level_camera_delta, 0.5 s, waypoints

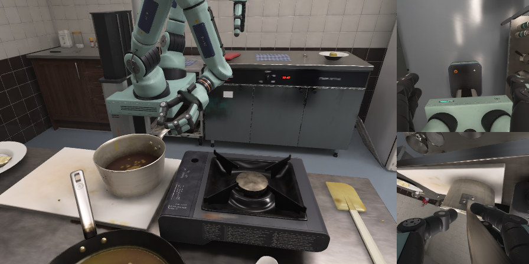R -110 345 724, -63 43 -65, 77 21 -61, 19, tips 0 -21 176, 15 23 178, -15 19 178. L 180 119 1237, 0 100 0, -20 0 -98, 152, tips 0 92 177, 15 -91 178, -15 -91 178. Camera 1356, -1 46 89, 100 3 0

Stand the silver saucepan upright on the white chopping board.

R502501499500500499541t500478500i500519499m500523500 L501500500
